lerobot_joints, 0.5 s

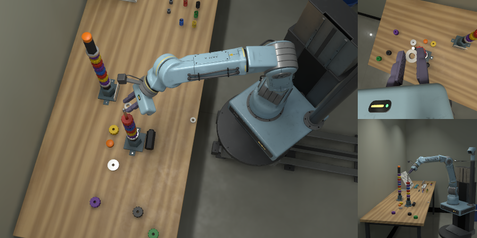R joints -20 14 -50 86 -142 -44 -8, 608 -192 1105, 71 -24 -66, -33 -95 -1, 22. Torso joints 328. Base. Camera 760 268 2211, -21 -27 -94, -80 60 1
{"j1.pos": -19.6, "j2.pos": 14.3, "j3.pos": -50.2, "j4.pos": 86.5, "j5.pos": -142.4, "j6.pos": -43.7, "j7.pos": -8.1, "grip.pos": 30, "t1.pos": 328.0, "forward.pos": 0.0, "left.pos": 0.0, "turn_left.pos": 0.0}

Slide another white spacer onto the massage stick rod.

{"j1.pos": -16.9, "j2.pos": 16.5, "j3.pos": -48.7, "j4.pos": 84.8, "j5.pos": -139.5, "j6.pos": -43.8, "j7.pos": -10.0, "grip.pos": 17, "t1.pos": 328.0, "forward.pos": -0.1, "left.pos": 0.2, "turn_left.pos": 0.0}
